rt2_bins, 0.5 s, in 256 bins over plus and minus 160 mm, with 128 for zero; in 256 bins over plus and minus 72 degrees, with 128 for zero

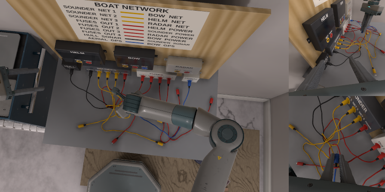R 585 -10 150, 15 18 -97, 76 -65 0, 16. L 631 379 266, 37 -72 -59, -89 -46 0, 77. Base. Camera 394 -110 1271, 21 2 -98, 11 -99 0

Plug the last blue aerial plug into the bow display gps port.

0 129 128 135 128 129 122 255 128 128 128 128 128 128 102 128 128 128
